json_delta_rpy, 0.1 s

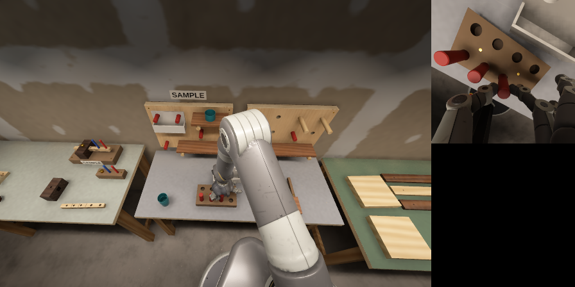R 369 345 104, 0 0 -100, 83 -56 0, 18, tips 0 -21 175, 30 109 168, 0 20 177, -30 111 168. Base. Head 28 50. Camera 8 193 1044, 57 30 -77, 47 -88 0

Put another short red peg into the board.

{"arm": {"position": {"x": 0.1, "y": 0.1, "z": 11.3}, "grip": 0.02, "index": {"index_x": 0.0, "index_y": -2.6, "index_z": 1.6}}}
